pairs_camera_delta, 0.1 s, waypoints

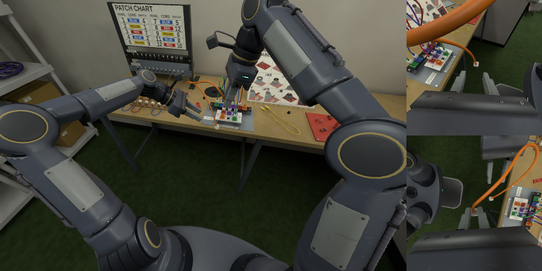R 72 -106 465, -23 67 71, -4 -73 68, 16. L -20 -85 610, 79 40 47, 4 73 -69, 40. Base. Camera 594, 0 -68 -73

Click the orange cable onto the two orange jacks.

R: position x=+1 y=+0 z=+0 grip=-16 | L: position x=+0 y=+0 z=-1 | base forward=+0 left=+0 turn_left=+0.0
